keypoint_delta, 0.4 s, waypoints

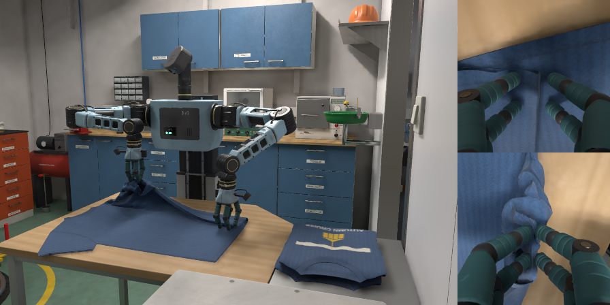R -397 364 1584, 0 100 0, 18 0 98, 0, tips 18 -8 132, 19 9 132, -19 8 132, -19 -9 132. L -4 473 1324, 0 100 0, -52 0 -86, 28, tips 19 22 131, 19 -22 131, -19 -22 131, -19 22 131. Base. Camera 493, 0 16 99, 100 0 0

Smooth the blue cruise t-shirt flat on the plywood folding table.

R500500500t500516493i500479489m500479488r500524487 L500500500506501510494501490t500493500i500505500m500504500r500495500 B500500500
